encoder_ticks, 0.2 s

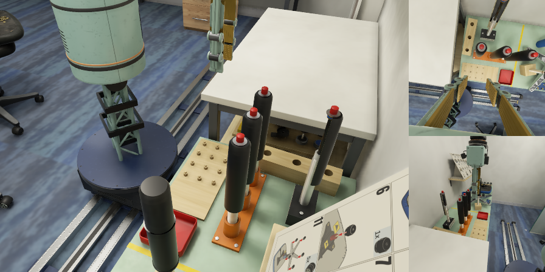R joints 76 35 128 0 17 -25, 175 -572 432, 0 0 -100, -78 -63 0, 60. Torso joints 218. Base. Camera -213 -1197 799, 36 67 -65, 88 -48 0
2910,2442,3505,2048,2244,1766,60,218,0,0,2048

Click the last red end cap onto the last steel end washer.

done
